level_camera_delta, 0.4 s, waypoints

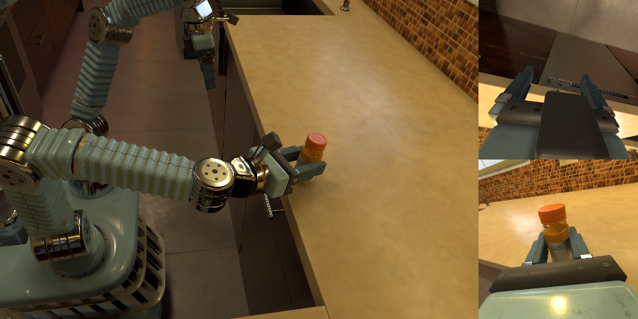R 175 477 523, 86 14 49, 49 0 -87, 42. L -49 499 864, 17 98 -3, -20 6 98, 94. Camera 1441, 5 68 73, 100 -7 0

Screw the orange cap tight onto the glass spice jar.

R501501500500500500518 L500500500
